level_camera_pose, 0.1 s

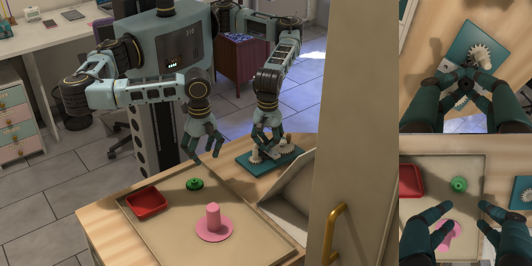R -42 730 966, 0 100 -1, 84 0 54, 39, tips 19 -27 131, 19 27 131, -19 27 131, -19 -27 131. L 153 798 1089, 0 100 0, -91 0 41, 0, tips 19 6 130, 19 -6 130, -19 -6 130, -19 6 130. Base. Camera 862, -4 56 83, 100 7 0
R490683491500600499584500554039t500500500i500500500m500500500r500500500 L538700522500600500409500541000t500500500i500500500m500500500r500500500 B500500500

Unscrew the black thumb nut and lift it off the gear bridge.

R490683492500600499584501554039 L538700522500600500401500483000t500494497i500510495m500509496r500491495
